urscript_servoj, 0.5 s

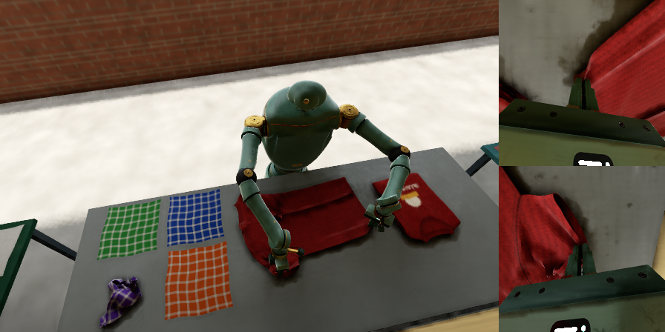R joints 103 20 -105 46 -109 72 -84, 746 -232 844, 34 1 -94, 94 3 34, 4. L joints 92 39 -82 81 116 -109 33, 596 248 835, 0 0 -100, -68 -73 0, 4. Torso joints 222. Base. Camera 1024 -358 1955, -62 5 -78, 13 99 -4
servoj([1.7961, 0.3556, -1.8277, 0.7976, -1.8959, 1.2547, -1.4715]) # right
rq_move(245) # right
servoj([1.5992, 0.6770, -1.4248, 1.4054, 2.0165, -1.8994, 0.5819]) # left
rq_move(246) # left
set_torso([0.222])
set_base([0.000, 0.000, 0.0000])

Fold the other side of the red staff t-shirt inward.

servoj([1.8798, 0.4098, -1.8422, 0.9340, -1.9181, 1.3096, -1.4151]) # right
rq_move(242) # right
servoj([1.5979, 0.7131, -1.3891, 1.4629, 2.0156, -1.9027, 0.4578]) # left
rq_move(243) # left
set_base([0.000, 0.000, 0.0001])
